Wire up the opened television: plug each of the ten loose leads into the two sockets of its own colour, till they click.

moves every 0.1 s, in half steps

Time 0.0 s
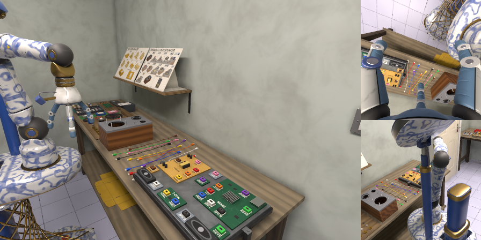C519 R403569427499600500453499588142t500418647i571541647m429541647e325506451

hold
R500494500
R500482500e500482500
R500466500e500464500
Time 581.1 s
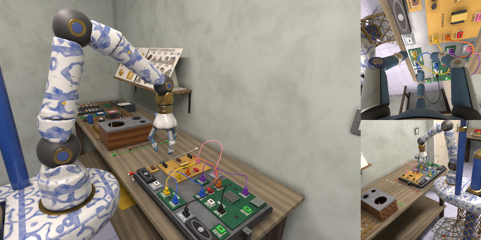C519 R486594436504600494600496498052t500461647i528516647m472516647e430488396

R400500581497462503500
R402502582497460503500
R402508582497460503500
R407526579497462503500
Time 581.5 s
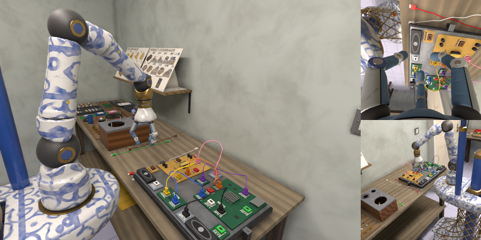C519 R465595454505600492596497528052t500461647i528516647m472516647e427488400

R414548573497462503500
R432576558499470504500
R451598540499478504500
R473604522501488503500
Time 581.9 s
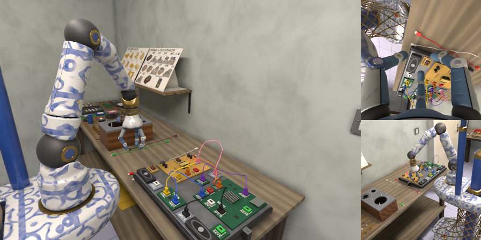C519 R449610466506599490587500550052t500461647i528516647m472516647e431493414

R490600511502494501500
R499588504
R500574500
R501554498
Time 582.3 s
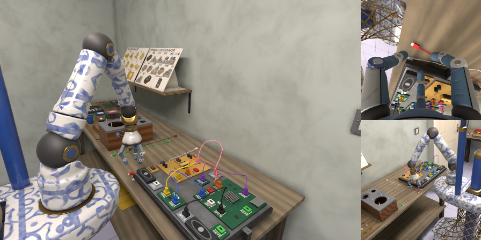C519 R448629467506599490585500552052t500461647i528516647m472516647e436500427

R501538498
R502520501
R502506501
R500500500
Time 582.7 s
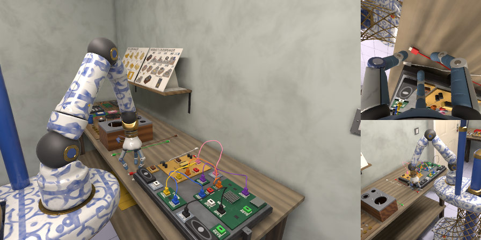C519 R448635467506599491585500552052t500461647i528516647m472516647e437503431

hold
Ri499500500m501500500
hold
hold
Rm501499500
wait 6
R502510501i495497501m505497501
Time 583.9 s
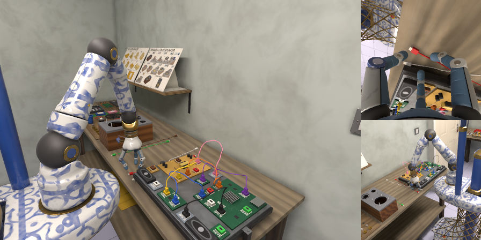C519 R448635467506599491585500552051t500461647i527516647m474515647e437503431

R503518499500502500500
R503522499i495497501m505497501
R502522501503502499500i495497501m505497501
R502522501i495497501m505497501
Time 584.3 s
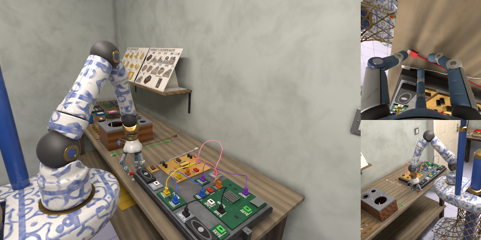C519 R448639467506599491586499551043t500461647i522513648m479512648e437506434

R502520501i495497501m505497501
R500514500i493496499m507496499
R500508500i492495498m508495498
R501506498i493495499m508495498
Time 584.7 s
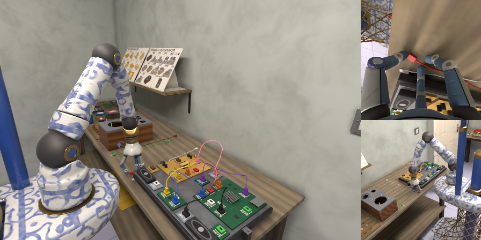C519 R448642467506599492586499551032t500461647i514509648m486508648e438507436

Ri494496499m508495498
Ri494496499
Ri494496499
Ri493496498m502499499
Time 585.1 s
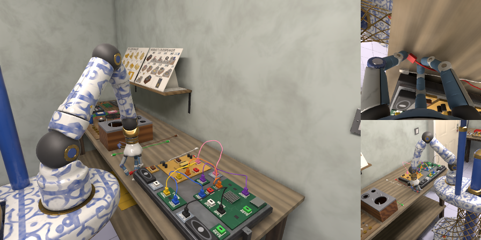C519 R448643467506599492586499551021t500461647i507504647m493504646e438508436

R500500500497500501500t500501500
R502496501491500512500i498499498
R504492501485500524500i500500499
R504488501482500532500
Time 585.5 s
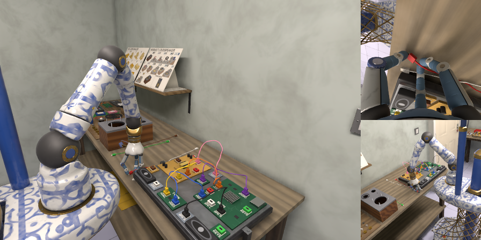C519 R448642467497599485586510550019t500461647i505502646m493503646e444510435

R499484502481498534500t500499500
R497484503481498534500t500499500
R499486504482498532500
R499490504482500532500e551546506
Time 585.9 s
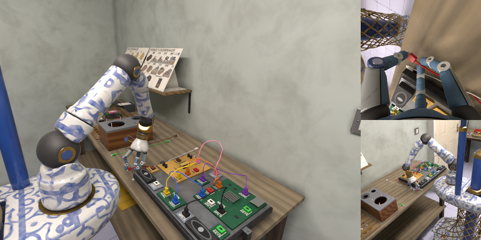C519 R447638468474592471579537548020t500461647i506503646m493503646e456517435

R497492501481500534500
R499492502481498534500
R497494503480498531500
R499498502480498531500
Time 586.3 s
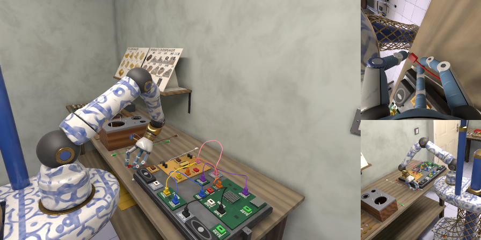C519 R446636468453578458567562541020t500460647i506503646m493503646e465529438

R499500502483500530500
R499500502483500528500
R497500501482498527500
R497502501485498524500
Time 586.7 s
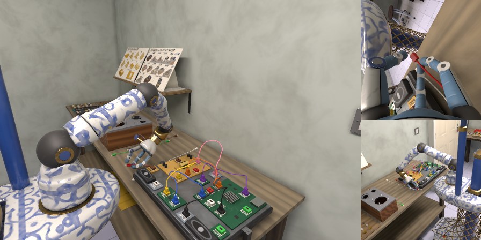C519 R446635468439559448550580532020t500460647i507503646m493503646e470543442

R499502502489500519500
R500500500494500511500
hold
hold
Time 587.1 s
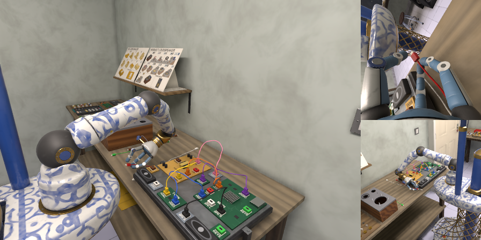C519 R445635468434551445543586528020t500460647i507503646m493503646e471549444

hold
hold
hold
Rt500510500
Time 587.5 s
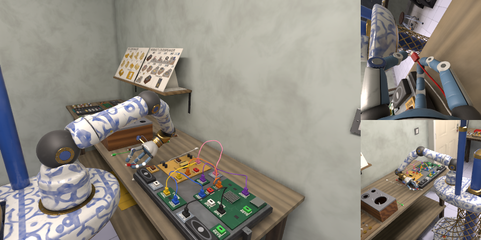C519 R445635468434551445543586528020t500460647i507503646m493503646e471549444

Rt500506503
Rt500506503
Rt500506503
Rt500508501
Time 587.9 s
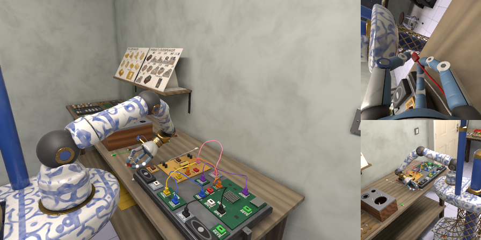C519 R445635468434551445543586528015t500468650i507503646m493503646e471549443

Rt500510500
Rt500512499
Rt500512498i499500499
Rt500513497
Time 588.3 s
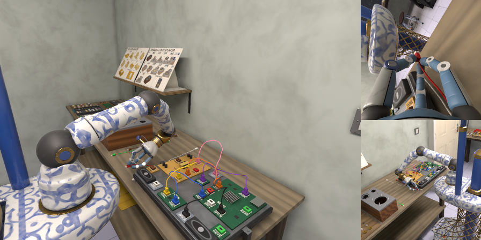C519 R445635468434551445543586528006t500482649i507503646m493503646e471549443

Rt500513496
Rt500513496
Rt500513495i498498499
Rt500513495i496495498
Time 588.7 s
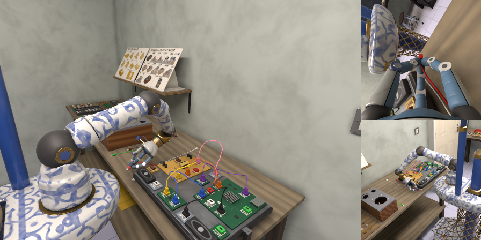C519 R445635468434551445543586528000t500493647i507506647m493504646e471549443

Rt500511495i494492496
Rt500509495i493489495
Rt500506495i494487494
Rt500503495i493486493
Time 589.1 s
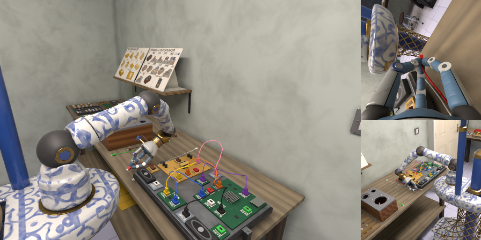C519 R445635468434551445543586528000t500494647i507506647m493504646e471549443

Rt500502495i493486493
hold
hold
hold
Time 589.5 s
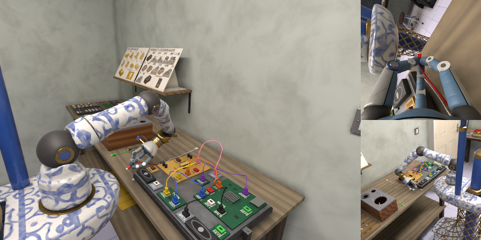C519 R445635468434551445543586528001t500489646i507502646m493504646e471549443

Rt500504501i498502499
R495496507505500493500t500507501i496504499
R489486519513500481500i495504498
R480476533520500475500t500507500i497500498
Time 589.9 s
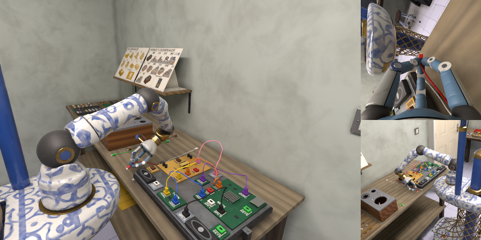C519 R444634470437557448548582532000t500493647i507507647m493504646e470544443

R475472544523500472500i497497498
R474470554523500472500t500500499i497494498
R470468564523500472500t500496499i496490497
R468464569525500473500t500495499i496490496
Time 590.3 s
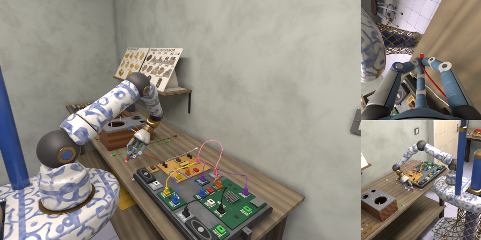C519 R439629482452577459563563544001t500492647i507506647m493504646e460531444

R468458571525500473500t500497498i497495498
R472446566523500472500t500500497i498499498
R481430553524500470500t500504497i498500499
R491418535523502472500t500507498e455432465
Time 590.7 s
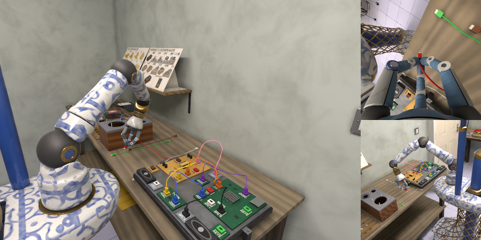C519 R434617497470592474574539554002t500489646i507503646m493504646e448519442

R499410519525502473500t500507500i498500499
R503408510523500472500t500507500
R503408503523500472500t500507500
R506408502520500475500
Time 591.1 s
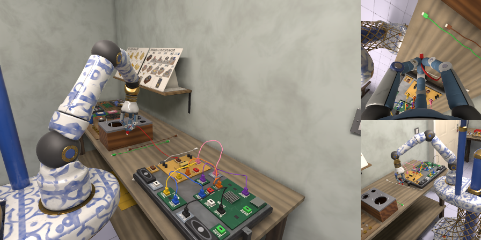C519 R434598501490599493580512558001t500494647i507507647m493505646e438503430

R508408503515500482500t500501500
R509408503509500488500t500499499
R509408505t500498499
R509410505
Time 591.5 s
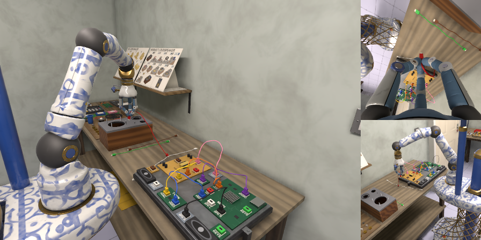C519 R437577502500600501581500559001t500492647i508507647m493504646e432496422

R509410503
R510414502
R509422503
R507434505
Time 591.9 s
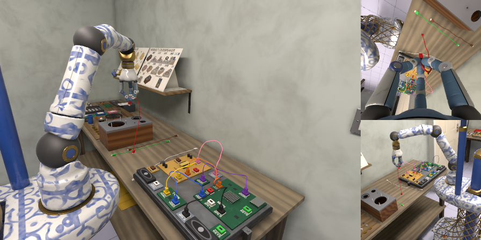C519 R439558503500600501581500559001t500492647i508506647m493504646e431496421

R508444503
R506454502
R504464501
R502476501
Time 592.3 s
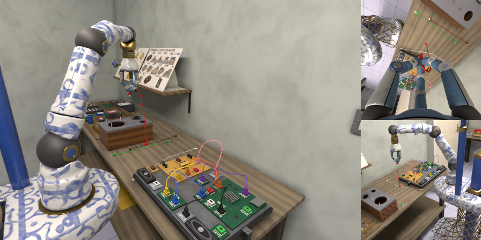C519 R440548503500600500581500559001t500492647i508506647m493504646e431497423

R502490501
hold
hold
hold
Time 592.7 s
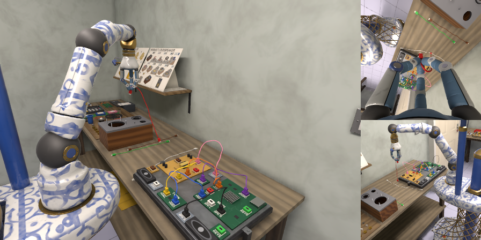C519 R440546503500600500581500559001t500492647i508506647m493504646e432497423

hold
hold
hold
hold
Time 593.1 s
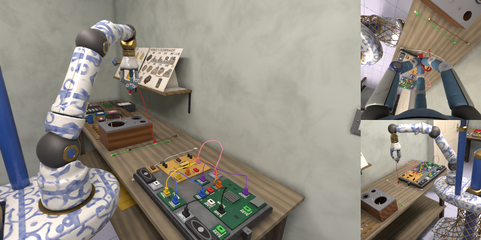C519 R440546503500600500581500559001t500492647i508506647m493504646e432497423

hold
hold
hold
hold
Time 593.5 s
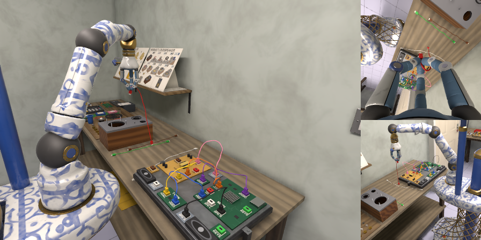C519 R440546503500600500581500559001t500492647i508506647m493504646e432497423

hold
hold
hold
hold
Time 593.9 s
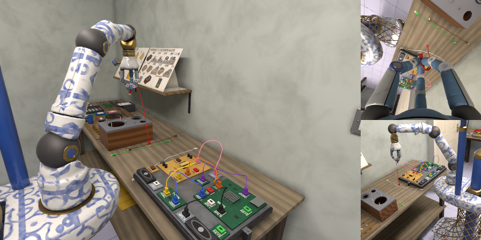C519 R440546503500600500581500559001t500492647i508506647m493504646e432497423

hold
hold
hold
hold
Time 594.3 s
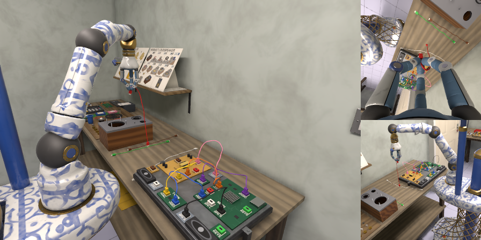C519 R440546503500600500581500559001t500492647i508506647m493504646e432497423

hold
hold
hold
hold
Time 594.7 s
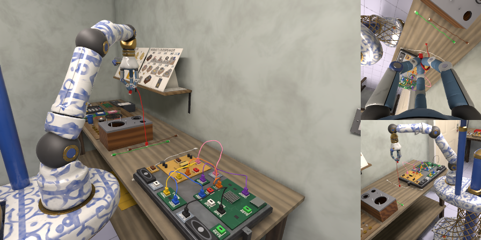C519 R440546503500600500581500559001t500492647i508506647m493504646e432497423

hold
hold
hold
hold
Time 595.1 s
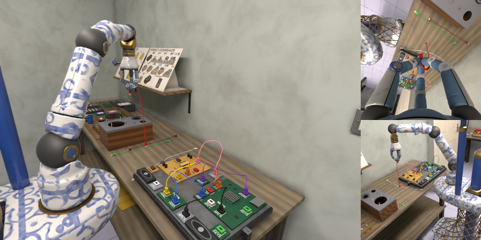C519 R440546503500600500581500559001t500492647i508506647m493504646e432497423

hold
hold
hold
hold
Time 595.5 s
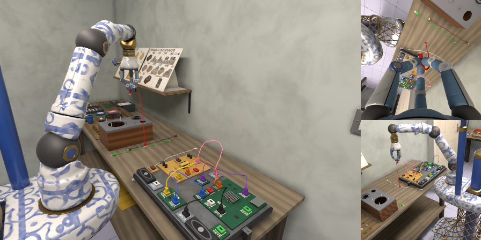C519 R440546503500600500581500559001t500492647i508506647m493504646e432497423

hold
hold
hold
hold
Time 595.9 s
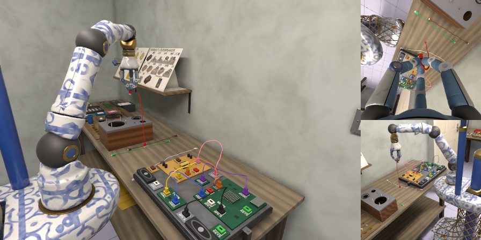C519 R440546503500600500581500559001t500492647i508506647m493504646e432497423

hold
hold
hold
hold
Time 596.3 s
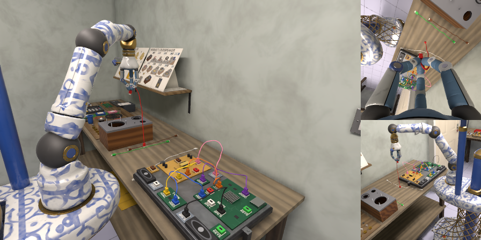C519 R440546503500600500581500559001t500492647i508506647m493504646e432497423

hold
hold
hold
hold
R512488491
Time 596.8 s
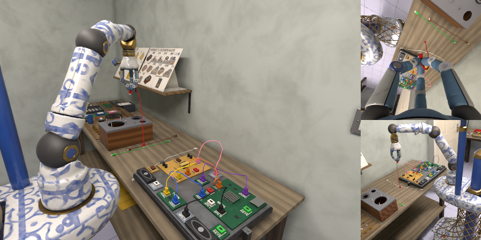C519 R440546503500600500581500559001t500492647i508506647m493504646e432497423

R526476482
R537470475
R544464471
R552456468
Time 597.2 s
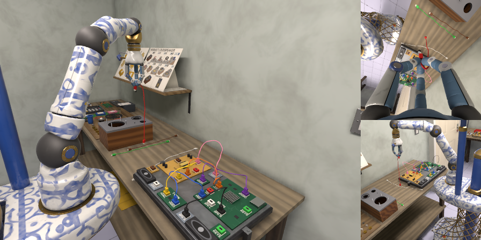C519 R449539498499600500581500559001t500492647i508506647m493504646e433496420

R559452462
R566450452499504497500
R574450442499506497500
R581458429498506499500
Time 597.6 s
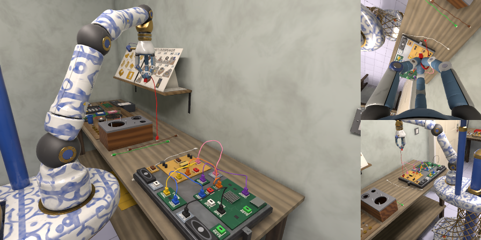C519 R464528487500600500582500557001t500492647i508506647m493504646e436495416

R584470420498506499500
R583484413499508497500
R578494409499508497500
R577500406498508499500
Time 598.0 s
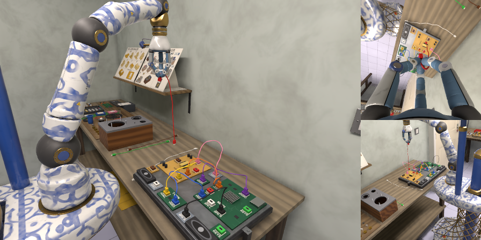C519 R483525467501600500586499552001t500492647i508506647m493504646e438492407

R578502407498508499500
R578502407497508497500
R577502406497510497500
R577502406499510497500
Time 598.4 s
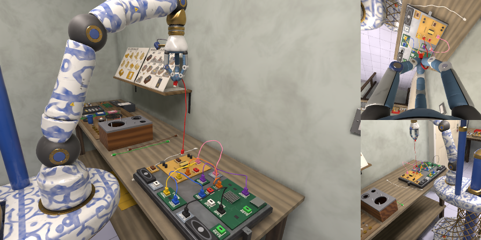C519 R500525447501600500589499546001t500492647i508506647m493504646e439491400

R578502407499508497500
R578502407498508499500
R578504409498508499500
R581508412499508497500
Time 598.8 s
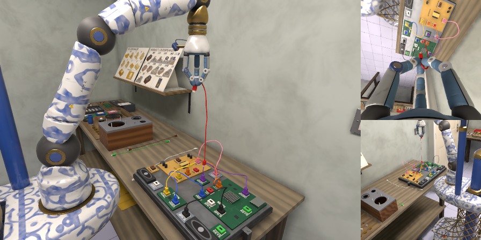C519 R518526427502600500592499540001t500492647i508506647m493504646e446492396

R584514416499508497500e557524483
R588522421497510497500e570534483
R594530428499510497500e579544488
R597538437499508496500
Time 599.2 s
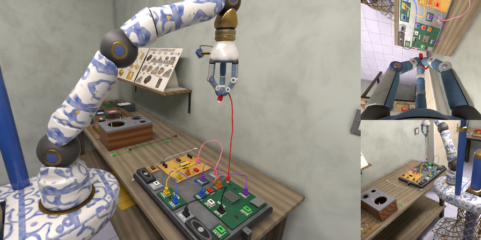C519 R535531412502600499594498535001t500492647i508506647m493504646e462500393

R596546446498508493500
R592558452500510487500
R589568460502508484500
R582578468501508485500
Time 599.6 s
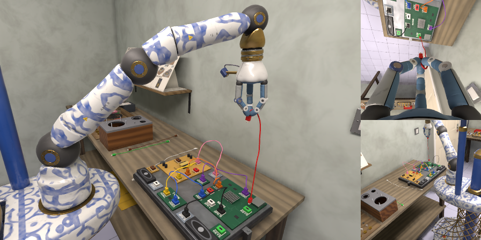C519 R556543401509600499595491529001t500492647i508506647m493504646e475511390

R576590479499508491500
R560600492498508499500
R538604507499506504500
R491592531499504508500
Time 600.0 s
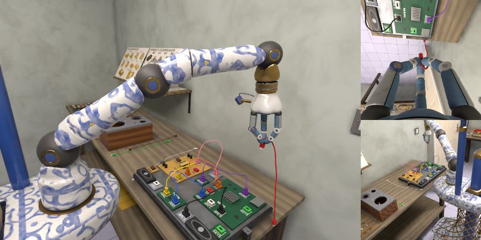C519 R569568399509600498597492523001t500492647i508506647m493504646e483520390

R444574550500502513500
R412552560
R405544561499500502500
R407550558
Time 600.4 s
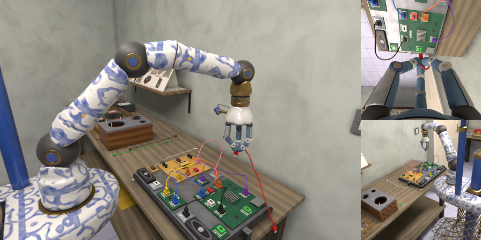C519 R550580411505600497597495522001t500492647i508506647m493504646e470507393

R415564552
R434578540
R454584526
R473584516
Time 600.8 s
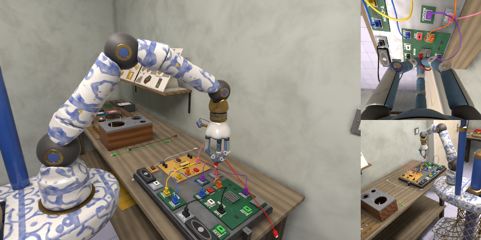C519 R537597419505600497597496522001t500492647i508506647m493504646e463501396

R483576511
R492566505
R495556502
R497544501e518514498
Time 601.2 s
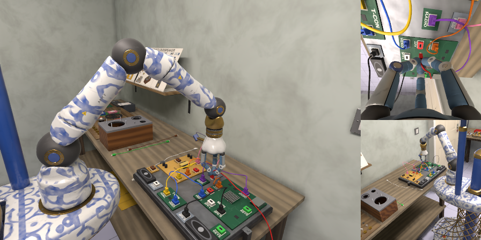C519 R535611420504600497597496522001t500492647i508506647m493504646e467505398

R500532500
R500516500
R500504500
hold
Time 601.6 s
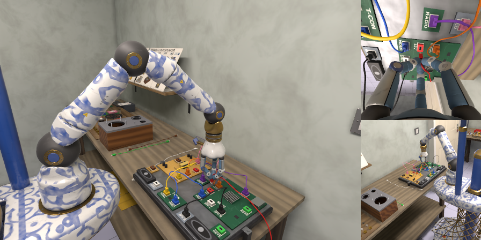C519 R535614420505600497597496522001t500492647i508506647m493504646e469506398

hold
hold
hold
hold
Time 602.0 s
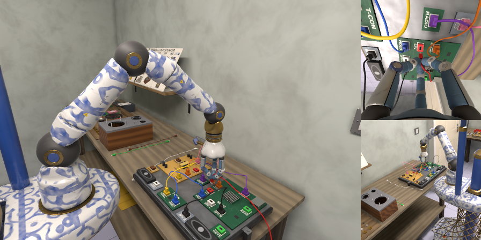C519 R535614420505600497597496522001t500492647i508506647m493504646e469506398

R497508503
R496514505
R496518505
R494520504502500501500
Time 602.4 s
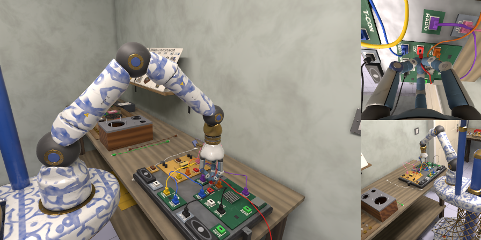C519 R534618421504600497597496522001t500492647i508506647m493504646e469507399

R497518501
R500514500
R503512499
R503508499
